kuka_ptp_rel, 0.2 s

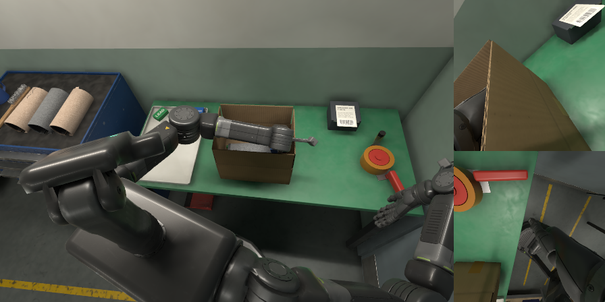R joints 37 59 -21 73 89 -105 102, 433 -408 152, 4 90 -43, -22 -41 -88, 27, tips 56 104 75, 26 141 100, 4 150 106, -18 145 98, -40 123 85. L joints 76 -4 -95 70 41 -88 96, 529 -74 102, -2 5 -100, -95 -32 0, 43, tips 15 -15 124, 21 -74 125, 4 -74 125, -12 -73 122, -28 -71 109. Torso joints 330. Base. Camera -4 -224 945, 42 33 -84, 46 -88 -12

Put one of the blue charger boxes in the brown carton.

R: GRIP(27.2)
L: PTP_REL {A1 -0.02, A2 -0.08, A3 0.01, A4 -0.22, A5 -0.01, A6 0.10, A7 -0.10}
L: GRIP(28.7)
L: SET_thumb({thumb_x -0.1, thumb_y 3.0, thumb_z 0.9})
L: SET_index({index_x 0.0, index_y -1.5, index_z 0.5})
L: SET_ring({ring_x 0.4, ring_y -1.0, ring_z 0.9})
